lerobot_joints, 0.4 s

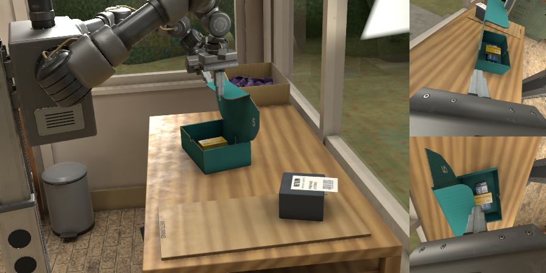R joints 121 1 -116 88 -66 32 85, 531 -34 235, 0 0 -100, -100 -2 0, 0. L joints 91 49 -98 80 -45 46 48, 595 244 183, 1 -82 -57, -100 -1 0, 0. Torso joints 788. Base. Camera 5 -1458 697, 29 88 -37, 94 -33 -6
{"right_j1.pos": 120.6, "right_j2.pos": 0.8, "right_j3.pos": -116.1, "right_j4.pos": 87.7, "right_j5.pos": -65.8, "right_j6.pos": 31.7, "right_j7.pos": 85.5, "right_grip.pos": 0, "left_j1.pos": 90.6, "left_j2.pos": 49.5, "left_j3.pos": -97.9, "left_j4.pos": 80.3, "left_j5.pos": -45.2, "left_j6.pos": 45.8, "left_j7.pos": 48.0, "left_grip.pos": 0, "t1.pos": 788.0, "forward.pos": 0.0, "left.pos": 0.0, "turn_left.pos": 0.0}

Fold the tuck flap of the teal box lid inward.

{"right_j1.pos": 119.6, "right_j2.pos": 17.8, "right_j3.pos": -112.2, "right_j4.pos": 104.7, "right_j5.pos": -61.6, "right_j6.pos": 24.7, "right_j7.pos": 88.2, "right_grip.pos": 0, "left_j1.pos": 90.7, "left_j2.pos": 49.4, "left_j3.pos": -97.6, "left_j4.pos": 80.8, "left_j5.pos": -45.2, "left_j6.pos": 45.2, "left_j7.pos": 48.4, "left_grip.pos": 0, "t1.pos": 787.9, "forward.pos": -0.2, "left.pos": 0.0, "turn_left.pos": 0.0}
